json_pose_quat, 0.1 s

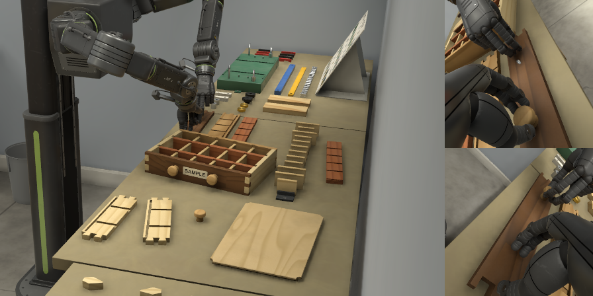R 380 -104 25, 0 -6 -100, 0 100 -6, 38, tips 13 14 104, 20 65 105, 5 65 105, -8 34 56, -18 33 50. L 380 65 38, 0 0 -100, -24 97 0, 19, tips 11 -24 104, 20 -55 105, 5 -56 105, -8 -35 48, -18 -35 43. Base. Camera 883 -1866 720, -20 91 -38, 97 23 4
{"right": {"position": [0.380, -0.104, 0.025], "rotation": [0.002, 0.001, 1.000, -0.031], "gripper": 0.038, "thumb": [0.013, 0.014, 0.104], "index": [0.020, 0.065, 0.105], "middle": [0.005, 0.065, 0.105], "ring": [-0.008, 0.034, 0.056], "little": [-0.018, 0.033, 0.050]}, "left": {"position": [0.380, 0.065, 0.038], "rotation": [0.001, 0.119, -0.993, -0.001], "gripper": 0.019, "thumb": [0.011, -0.024, 0.104], "index": [0.020, -0.055, 0.105], "middle": [0.005, -0.056, 0.105], "ring": [-0.008, -0.035, 0.048], "little": [-0.018, -0.035, 0.043]}, "base": [0.000, 0.000, 0.000]}

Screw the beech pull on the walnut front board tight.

{"right": {"position": [0.381, -0.106, 0.018], "rotation": [0.002, 0.001, 0.999, -0.040], "gripper": 0.040, "index": [0.020, 0.067, 0.107], "middle": [0.005, 0.067, 0.106], "ring": [-0.009, 0.034, 0.055]}, "left": {"position": [0.383, 0.065, 0.038], "rotation": [-0.003, 0.049, -0.999, -0.002], "gripper": 0.004, "thumb": [0.014, -0.048, 0.095], "index": [0.018, -0.041, 0.100], "middle": [0.005, -0.043, 0.100], "ring": [-0.009, -0.035, 0.047]}}
